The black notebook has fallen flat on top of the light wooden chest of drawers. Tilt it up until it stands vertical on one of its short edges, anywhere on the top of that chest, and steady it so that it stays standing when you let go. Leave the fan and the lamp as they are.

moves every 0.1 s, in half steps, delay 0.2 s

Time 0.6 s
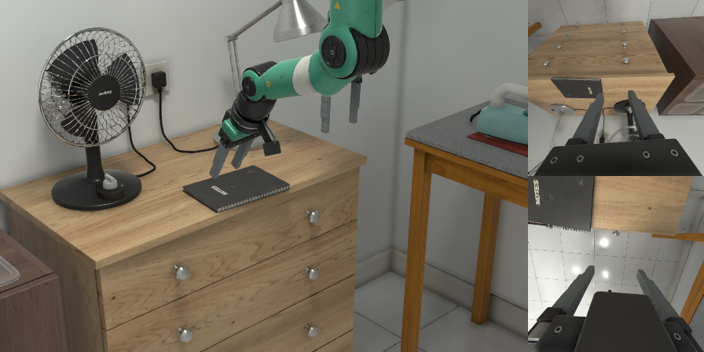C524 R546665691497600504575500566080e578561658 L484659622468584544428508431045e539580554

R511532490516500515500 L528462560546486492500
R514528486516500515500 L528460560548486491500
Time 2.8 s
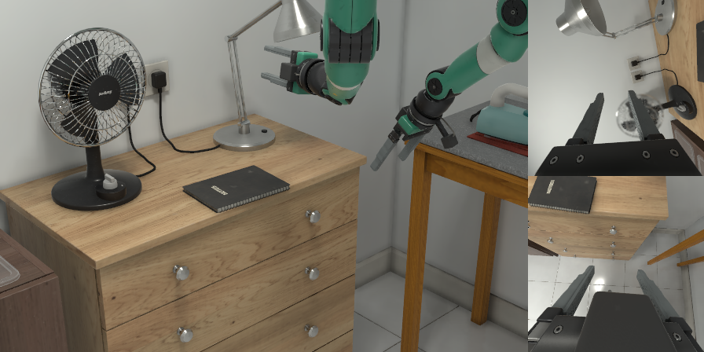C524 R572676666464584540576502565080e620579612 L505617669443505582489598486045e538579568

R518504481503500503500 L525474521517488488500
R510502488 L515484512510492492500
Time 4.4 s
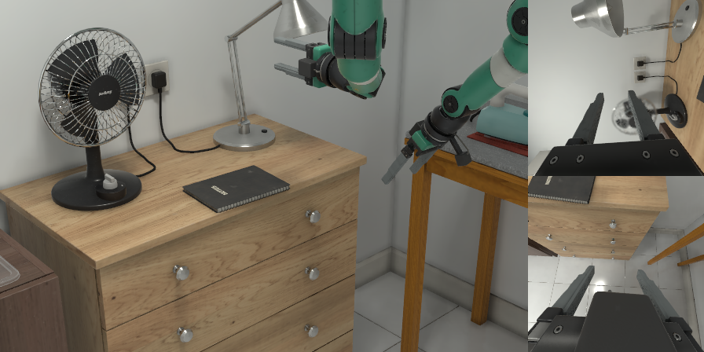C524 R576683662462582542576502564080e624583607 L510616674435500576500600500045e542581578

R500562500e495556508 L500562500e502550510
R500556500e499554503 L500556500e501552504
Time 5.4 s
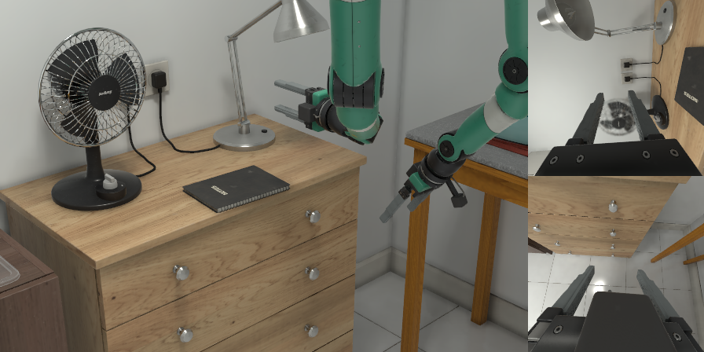C524 R576706662462582542576502564080e623605609 L510640674435500576500600500045e543603580

R500554500e500554500 L500554500e500554500
R500554500e500554500 L500552500e500554500
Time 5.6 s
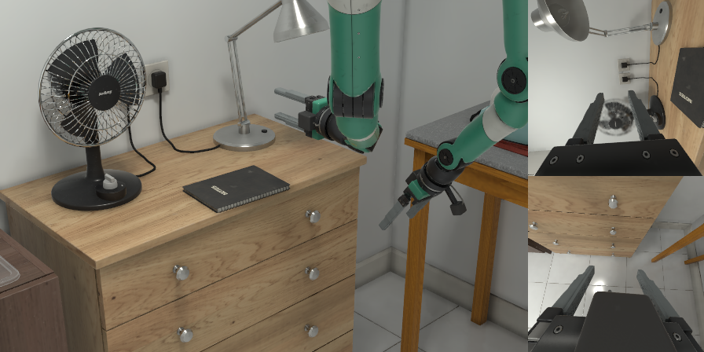C524 R576711662462582543576502564080e623610609 L510644674434500576500600500045e543607580

R500552500e502554499 L500552500e499554498
R500554500e500554500 L500556500e501554502
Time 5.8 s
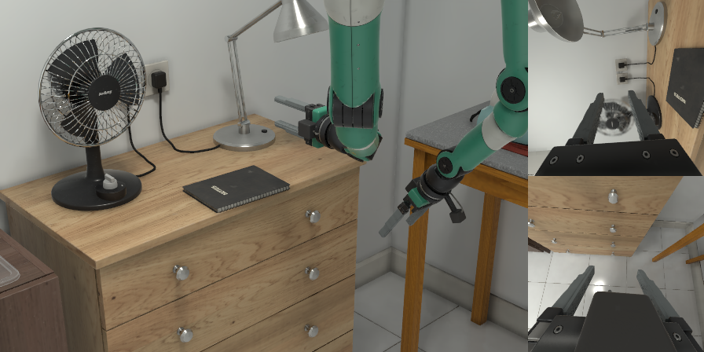C524 R576715662462582542576502564080e623614609 L510648674434500576500600500045e543612580

R500554500e500554500 L500556500e500554500
R500554500e500554500 L500554500e500554500
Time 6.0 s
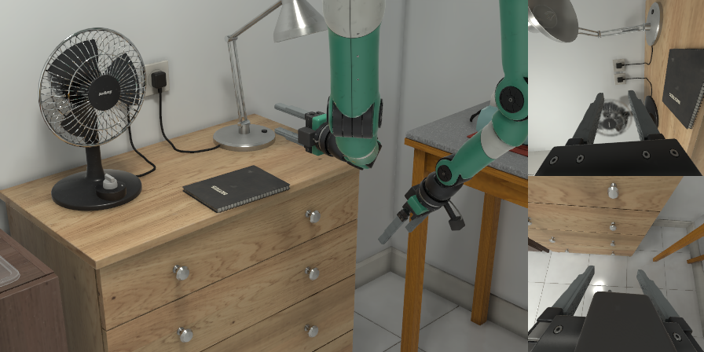C524 R576720662462582543576502564080e623619609 L510653674434500576500600500045e543616580

R500552500e502554499 L500552500e499554498
R500554500e500554500 L500554500e500554500
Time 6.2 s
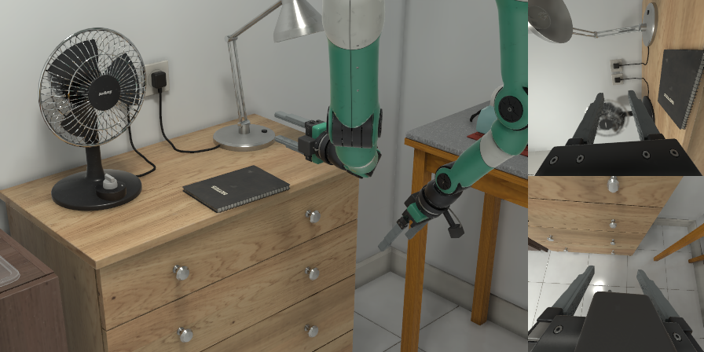C524 R576724662462582542576502564080e623623609 L510657674434500576500600500045e543620580

R500554500e502554499 L500554500e500554500
R500556500e500554500 L500556500e501554502
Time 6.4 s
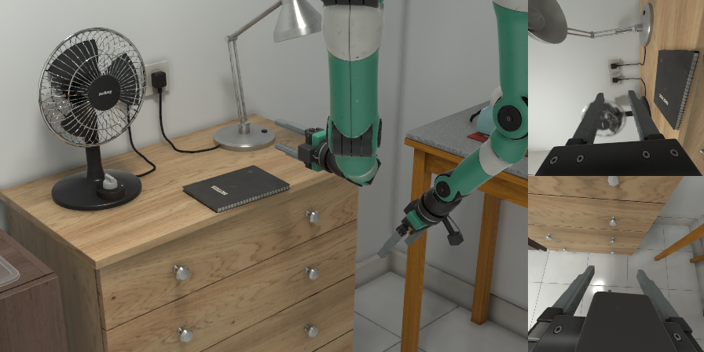C524 R576728662462582542576502564080e623628609 L510662674434500576500600500045e543625580

R500552500e502554499 L500552500e499556498
R500554500e500554500 L500554500e500554500
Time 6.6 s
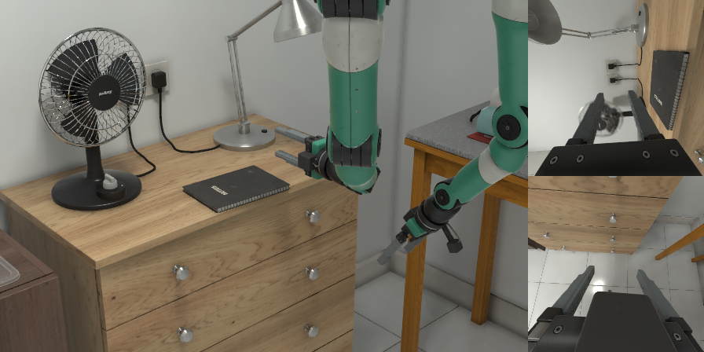C524 R576733662462582542576502564080e623632609 L510666674434500576500600500045e543629580

R500554500e500554500 L500554500e500554500
R500554500e500554500 L500554500e500554500
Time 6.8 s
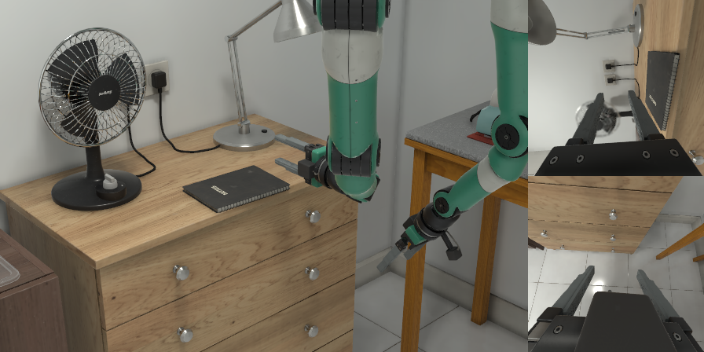C524 R576737662462582542576502564080e623637609 L510671674434500576500600500045e543634580

R500552500e502554499 L500552500e500554500
R500554500e500554500 L500554500e500554500
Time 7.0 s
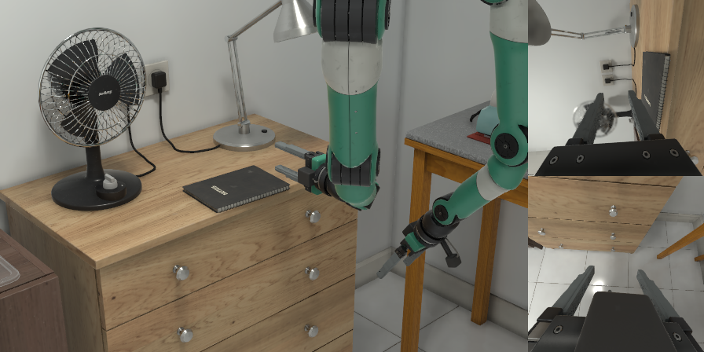C524 R576742662462582542576502564080e623641609 L510675674434500576500600500045e543638580

R500556500e500554500 L500554500e500554500
R500554500e500554500 L500554500e500554500
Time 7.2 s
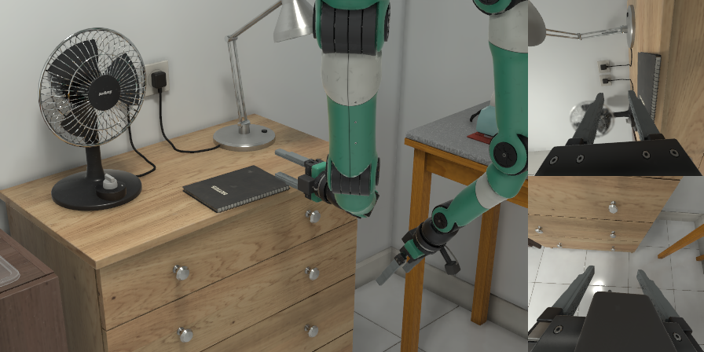C524 R576746662462582542576502564080e623645609 L510680674434500576500600500045e543643580

R500554500e500554500 L500554500e500554500
R500554500e502554499 L500554500e500554500
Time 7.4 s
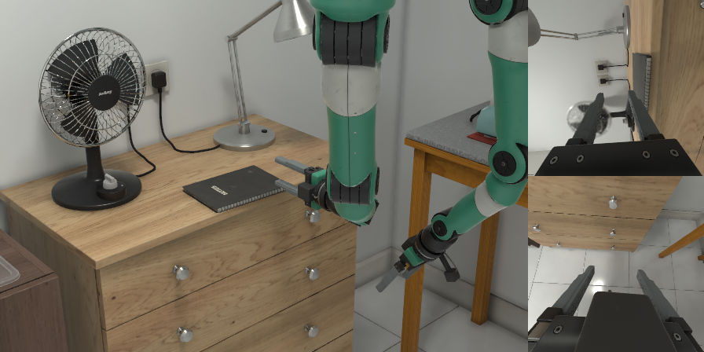C524 R576751662462582542576502564080e623650609 L510684674434500576500600500045e543647580

R500554500e502554499 L500554500e500556500
R500550500e503554497 L500550500e499556496
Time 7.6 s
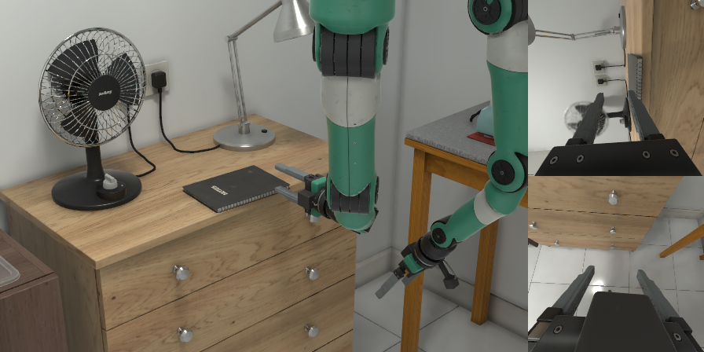C524 R576755662462582542576502564080e623654609 L510688674434500576500600500045e543652580

R500544500e508552493 L500544500e498558490
R500536500e509546490 L500536500e498552488
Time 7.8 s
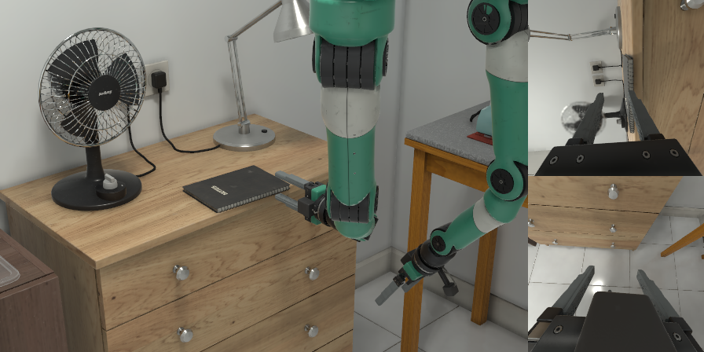C524 R576760662462582542576502564080e623659609 L510693674434500576500600500045e543656580

R500526500e506534494 L500528500e499538492
R500518500e503520497 L500518500e499522496
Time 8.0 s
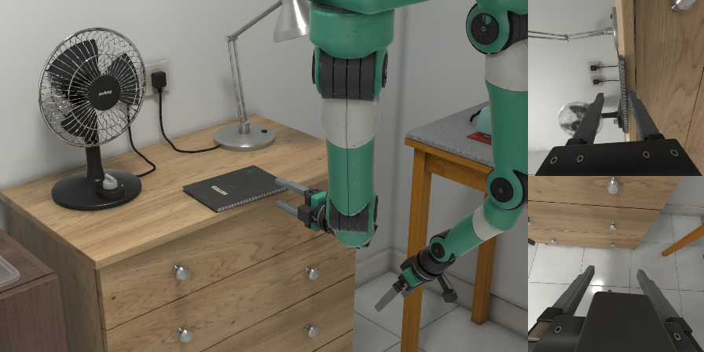C524 R576764662462582542576502564080e623663608 L510697674434500576500600500045e542661579

hold
hold
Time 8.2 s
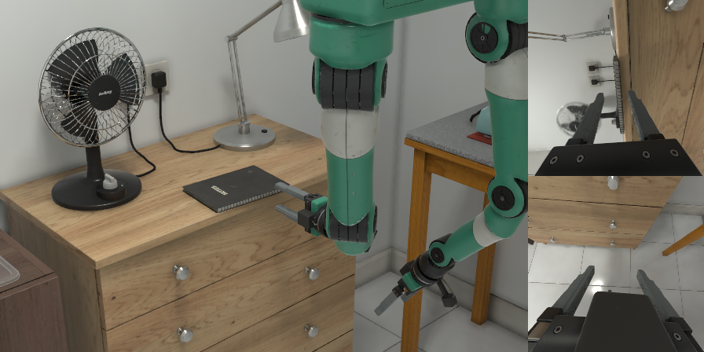C524 R576766662462582542576502564080e624667607 L510700674434500576500600500045e542665578

hold
hold
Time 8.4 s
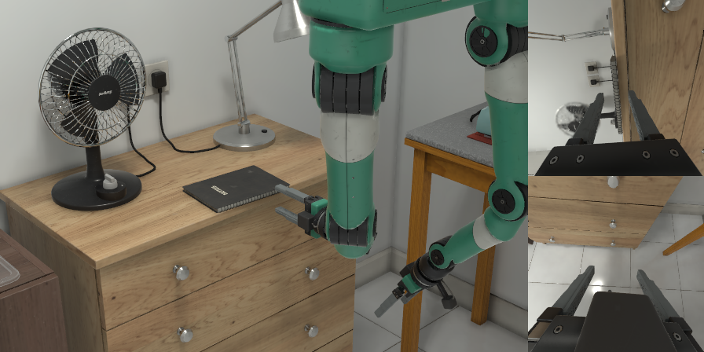C524 R576767662462582542576502564080e624668607 L510700674434500576500600500045e542666578

L482500521500498500489
L465498538
L459498545
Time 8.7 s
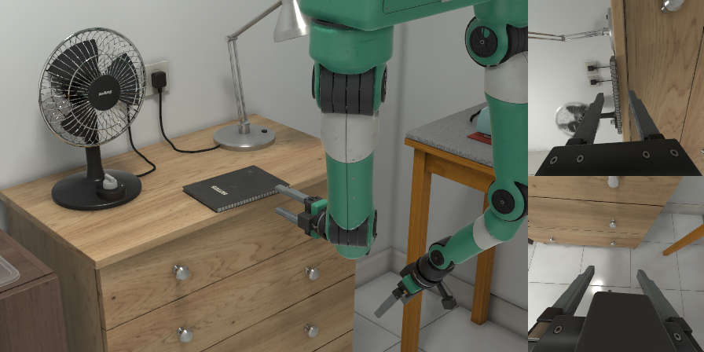C524 R576767662462582542576502564080e624668607 L510701674435500576500600500045e542666578

L467498538
L480500520
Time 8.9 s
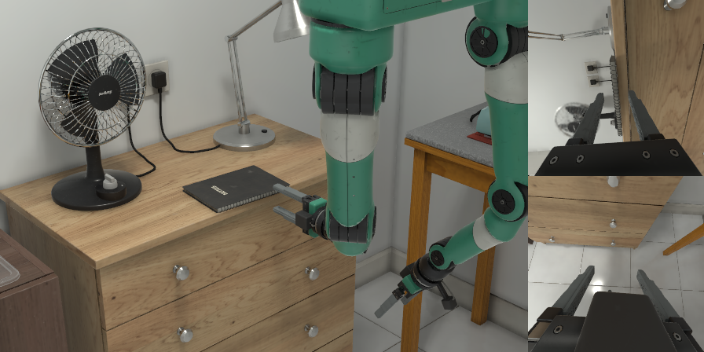C524 R576767662462582542576502564080e624668607 L508700676434500575500600500041e542665582

L491502510
hold
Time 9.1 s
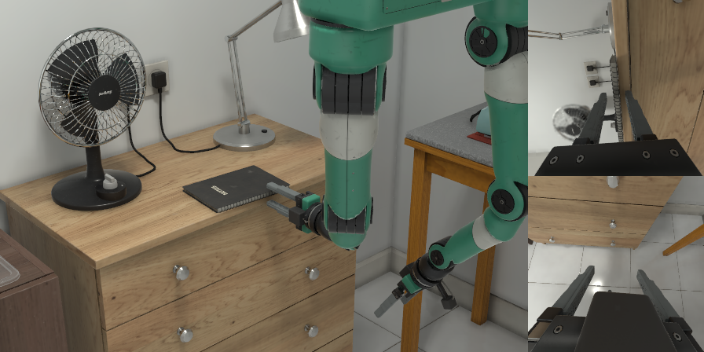C524 R576767662462582543576502564080e624668607 L504700680434500575500600500034e541663586

hold
hold
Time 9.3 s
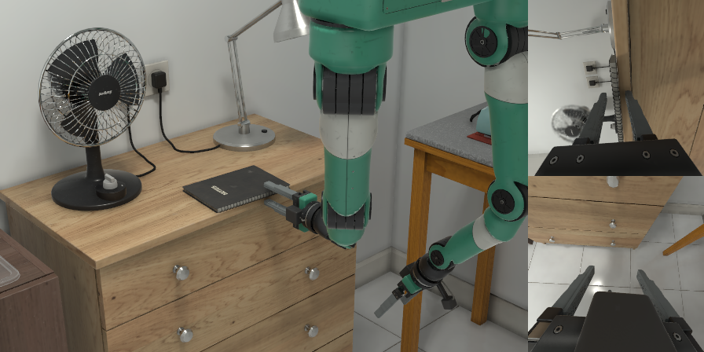C524 R576767662462582542576502564080e624668607 L503700681434500575500600500034e541663587

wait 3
L500500500500500500466
hold
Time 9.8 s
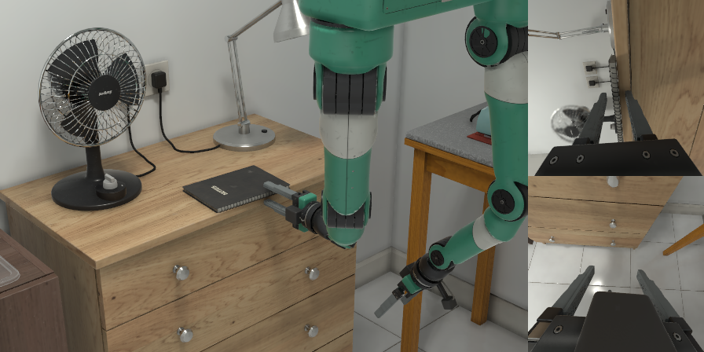C524 R576767662462582542576502564080e624668607 L503700681434500575500600500034e541662588

hold
hold
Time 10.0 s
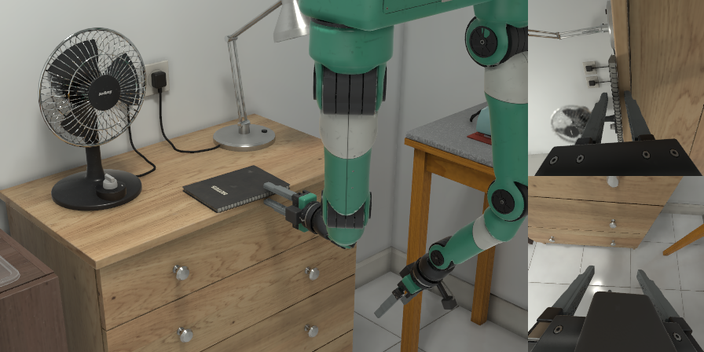C524 R576767662462582542576502564080e624668607 L503700681434500575500600500023e541662588

hold
hold
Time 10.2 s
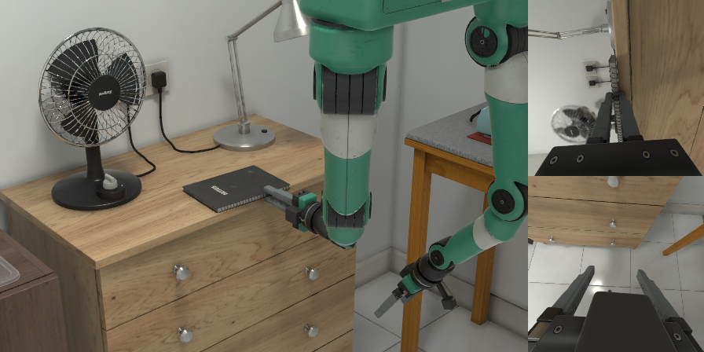C524 R576767662462582542576502564080e624668607 L503700681434500575500600500013e541662588

L500496500503500497500
L500488500506500494500
L498474501514500484500
L496458499520500474500
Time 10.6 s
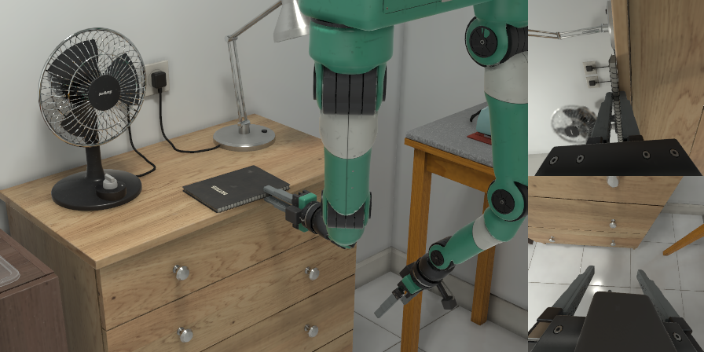C524 R576767662462582542576502564080e624668607 L503700681434500575500600500013e541662588

L494444500526500467500
R500500500 L489438500529500464500
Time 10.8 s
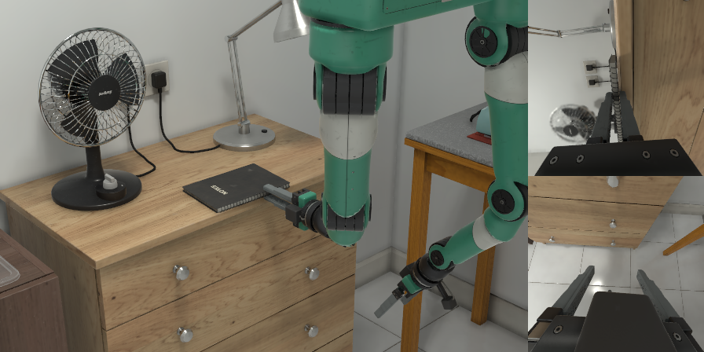C524 R576767662462582542576502564080e624668607 L503699681434501575503600502013e541663586

L487438500529500464500
L487438498530500466500
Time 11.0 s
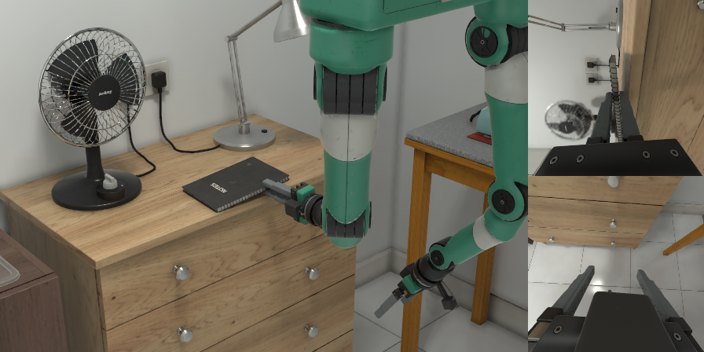C524 R576767662462582542576502564080e624668607 L503695681434502575513599508013e540665582

L484440497532500465500
L482442496532500465500
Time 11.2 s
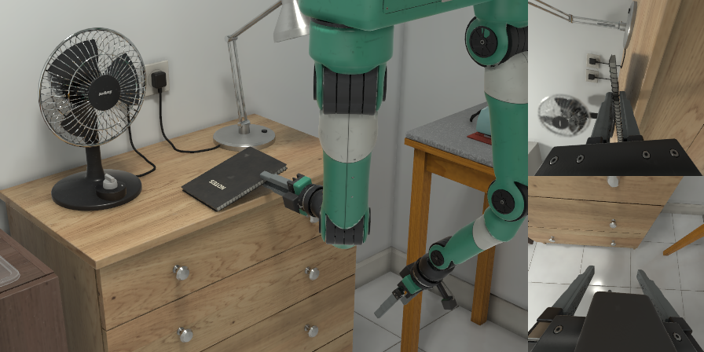C524 R576767662462582542576502564080e624668607 L502690681434503575524596516013e539666578

L478446497532500465500
L475450496530500466500
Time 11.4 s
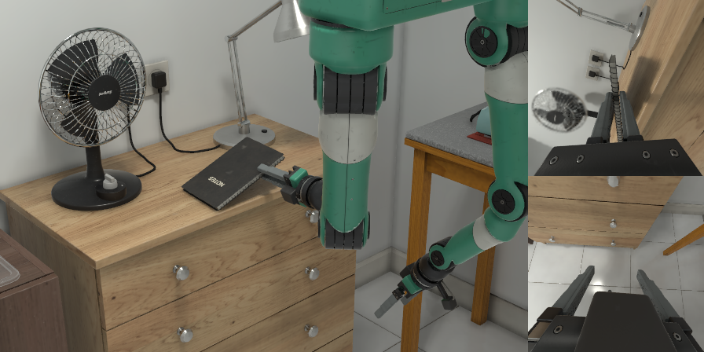C524 R576767661462582542576502564080e624668607 L501685681434504575534591524013e539667576

L473452495529498464500
L470454494529500464500
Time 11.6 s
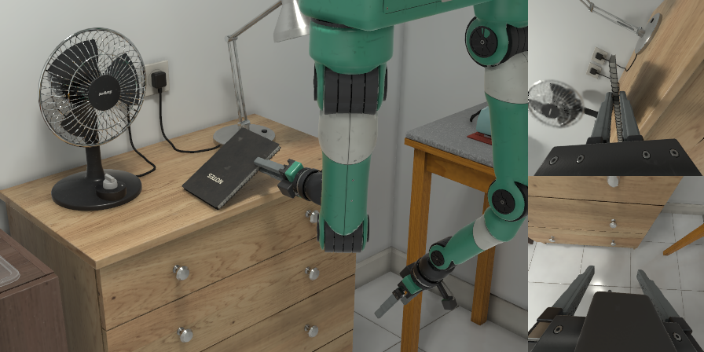C524 R576767661462582542576502564080e624668607 L499681681435505576543584532013e538668574

L467458491529500464500
L466462489530500466500
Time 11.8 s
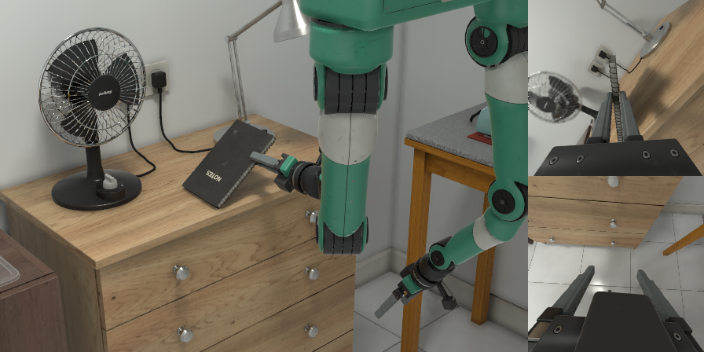C524 R576767661462582542576502564080e624668607 L497677680435506576552576538013e538668573

L464464488530498466500
L463468486529498464500
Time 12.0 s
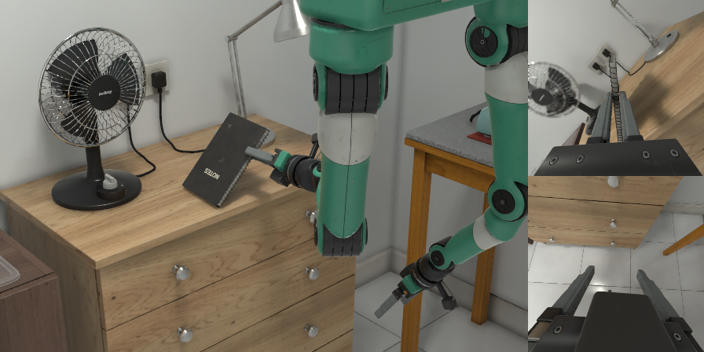C524 R576767661462582542576502564080e624668607 L494674680436507577560567544013e537668571

L460470485531498463500
L459476481531500463500
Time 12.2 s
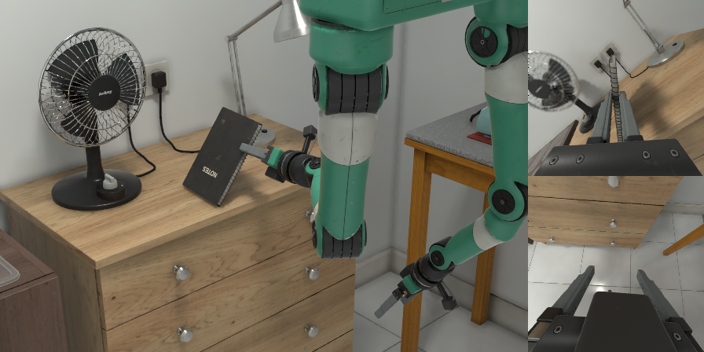C524 R576767661462582542576502564080e624668607 L491671679437507577566556549013e536668570

L456480480529500464500
L456482478529500464500
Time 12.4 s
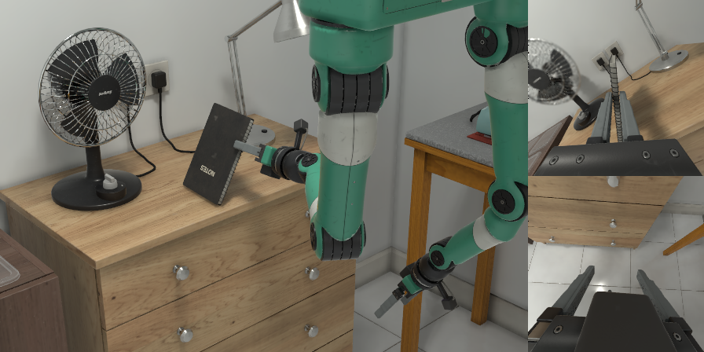C524 R576767661462582542576502564080e624668607 L488669677437508577572544554013e536669569

L457486475528498466500
L458490473526498467500
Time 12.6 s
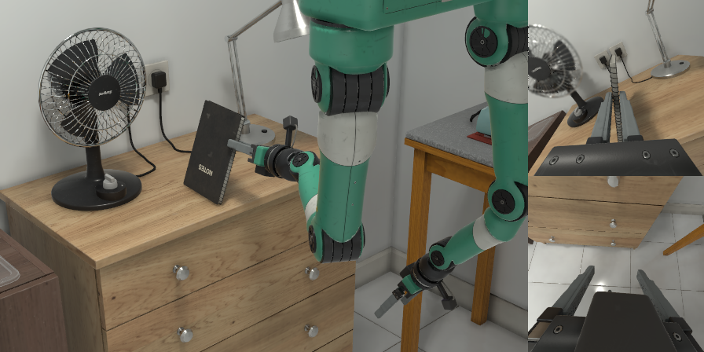C524 R576767661462582542576502564080e624668607 L485667676438508578576531557013e535669568

L464494477524498472500
L472496480518498479500
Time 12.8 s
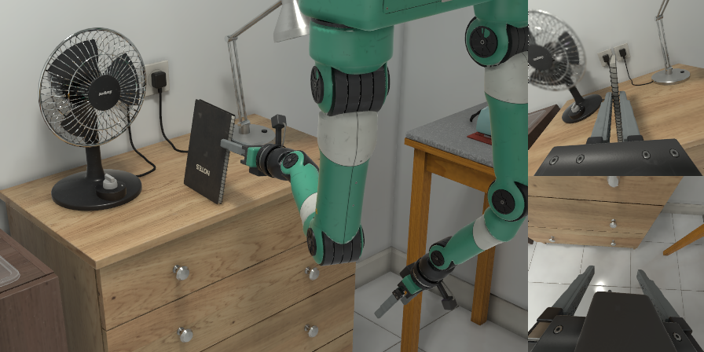C524 R576767661462582542576502564080e624668607 L481666674439508579579519559013e534669567

L481498488512498487500
hold
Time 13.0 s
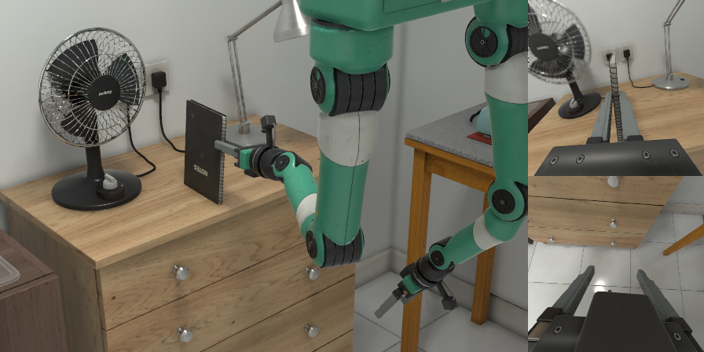C524 R576767661462582542576502564080e624668607 L478666672440508579580507560013e534669565

hold
hold
